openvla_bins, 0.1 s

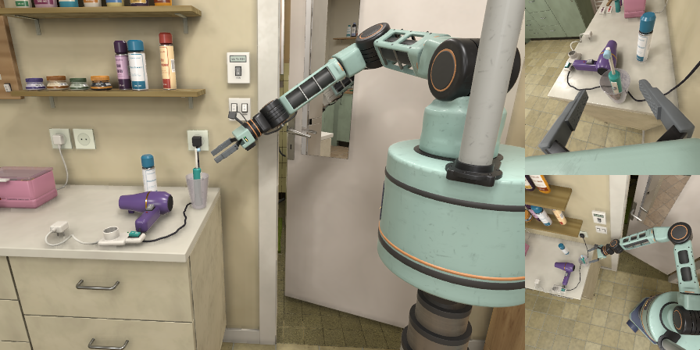R -148 -63 1104, -81 58 -3, -25 -30 92, 80. Camera 456, 0 -95 -31

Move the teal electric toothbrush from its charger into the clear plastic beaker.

128 128 128 128 128 128 254
